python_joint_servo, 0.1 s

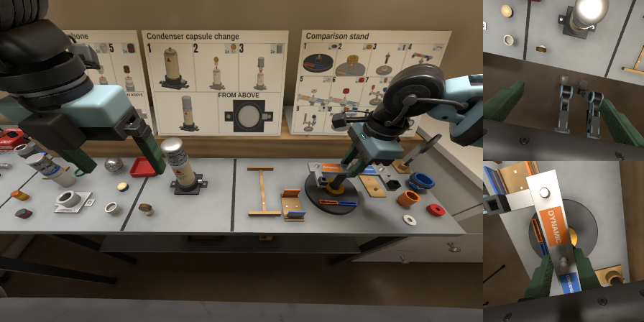R joints 143 55 -109 109 -80 83 144, 495 -283 129, 0 1 -100, 100 -4 0, 32. L joints 152 50 -90 124 -62 97 -104, 383 200 262, 0 0 -100, 0 -100 0, 110. Torso joints 327. Base. Head 1 49. Camera 217 2 465, 66 1 -75, 2 -100 0
right.servo_j([2.492, 0.957, -1.911, 1.906, -1.391, 1.451, 2.514])
right.gripper.move(0.032)
left.servo_j([2.646, 0.872, -1.573, 2.166, -1.078, 1.700, -1.816])
left.gripper.move(0.110)
torso.move(0.327)
base.move(0.000, 0.000, 0.000)
head.move(0.018, 0.851)

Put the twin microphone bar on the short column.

right.servo_j([2.489, 0.959, -1.913, 1.907, -1.395, 1.448, 2.512])
right.gripper.move(0.043)
left.servo_j([2.646, 0.871, -1.573, 2.165, -1.077, 1.700, -1.815])
head.move(0.021, 0.850)
